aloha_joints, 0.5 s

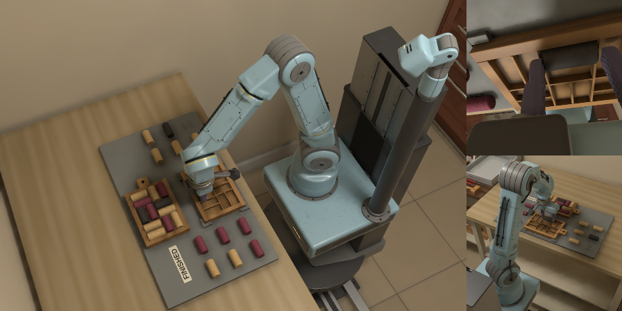R joints 24 13 28 123 -23 54 -5, 436 3 48, 0 -1 -100, 1 -100 1, 51. Torso joints 379. Camera 703 745 1408, -25 -50 -83, -90 43 0
[0.413, 0.224, 0.490, 2.148, -0.404, 0.938, -0.079, 0.70, 0.379]

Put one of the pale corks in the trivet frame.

[0.421, 0.202, 0.493, 2.127, -0.399, 0.985, -0.112, 0.79, 0.379]
